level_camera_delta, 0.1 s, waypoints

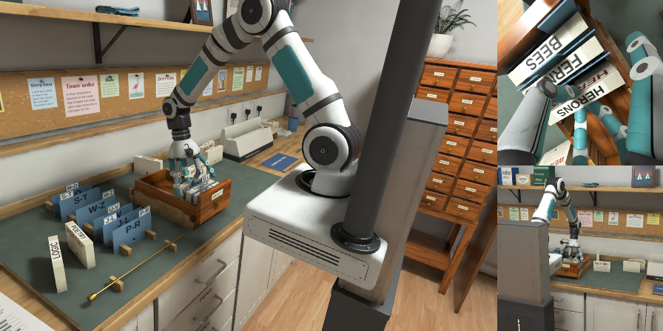R -152 482 953, 22 96 -14, -82 26 51, 16, tips 0 -17 145, 90 -29 145, 9 13 145, -8 13 145, -89 -29 145. Base. Camera 1410, 4 39 92, 99 -10 0

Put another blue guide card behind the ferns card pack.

R500501501500500500485t500503498i500500500m500497499r500497499l500500500 B499500500
